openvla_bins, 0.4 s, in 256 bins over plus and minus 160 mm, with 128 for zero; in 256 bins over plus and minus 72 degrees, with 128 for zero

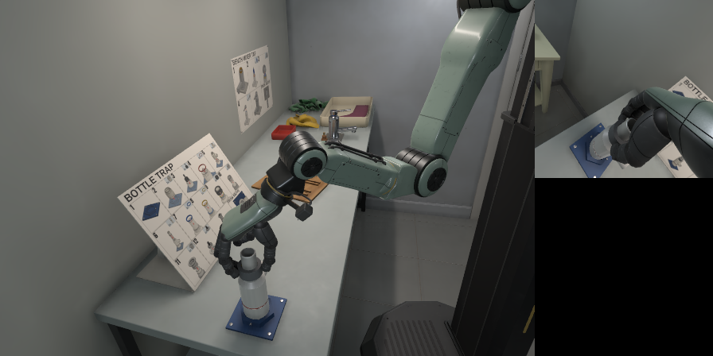R -36 183 668, 10 88 46, -100 9 3, 44, tips 20 24 148, 31 87 150, 8 87 150, -14 52 68. Base. Camera 617, -10 -88 -47

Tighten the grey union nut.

128 128 128 134 180 156 65 128 128 128 128 128 128 128 128 128 128 128 128 128 128 128
